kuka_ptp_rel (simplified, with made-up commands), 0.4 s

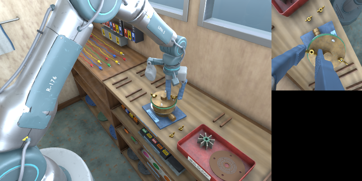R joints -8 40 93 0 46 -31, 618 79 121, 0 0 -100, -63 78 0, 31. Torso joints 234. Base. Camera 163 -356 676, 41 65 -64, 80 -59 -8

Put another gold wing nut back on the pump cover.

PTP_REL {A1 0.14, A2 -0.33, A3 0.08, A4 0.61, A5 0.20, A6 0.12}
GRIP(24.9)
